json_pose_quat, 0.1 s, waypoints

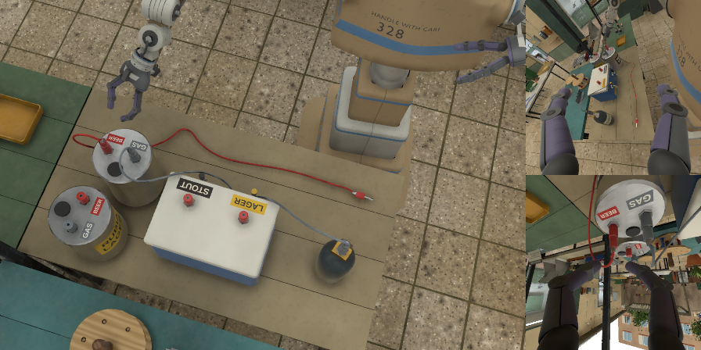R 403 -737 369, 61 -39 -68, 57 82 3, 36, tips 0 -26 146, 0 26 147. L 262 77 632, 16 -89 -44, -89 7 -46, 126, tips 0 75 146, 0 -74 147. Base. Camera 1004 -257 1703, -35 -5 -94, -18 98 2
{"right": {"position": [0.403, -0.737, 0.369], "rotation": [0.383, 0.278, 0.875, -0.104], "gripper": 0.036, "thumb": [0.000, -0.026, 0.146], "index": [0.000, 0.026, 0.147]}, "left": {"position": [0.262, 0.077, 0.632], "rotation": [0.222, 0.484, -0.695, 0.483], "gripper": 0.126, "thumb": [0.000, 0.075, 0.146], "index": [0.000, -0.074, 0.147]}, "base": [0.000, 0.000, 0.000]}

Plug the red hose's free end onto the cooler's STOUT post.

{"right": {"position": [0.382, -0.731, 0.399], "rotation": [0.382, 0.278, 0.876, -0.101], "thumb": [0.000, -0.027, 0.145], "index": [0.000, 0.026, 0.146]}, "base": [0.000, -0.001, 0.001]}
